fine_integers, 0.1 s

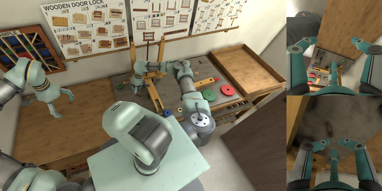R 573 -224 889, 0 17 -99, 4 99 17, 28, tips 0 -22 147, 19 11 146, -19 11 147. L 473 228 1168, 0 0 -100, 71 70 0, 100, tips 0 58 147, 50 -29 147, -50 -29 147. Base. Camera -26 47 1780, 49 -28 -83, -47 -88 2
57255,-22353,88934,-674,-31280,-2624,2776,0,-2208,14671,1887,1085,14640,-1904,1059,14705,47318,22768,116845,-12055,-28975,-24,10005,0,5837,14660,5017,-2876,14702,-5022,-2875,14701,0,0,0

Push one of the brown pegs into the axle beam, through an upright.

57125,-22814,88101,1603,-31368,-622,2806,0,-2241,14677,1874,1148,14650,-1916,1057,14701,47316,22790,116851,-12056,-28974,-15,10046,0,5889,14662,5048,-2885,14701,-5054,-2885,14700,0,-3,-2
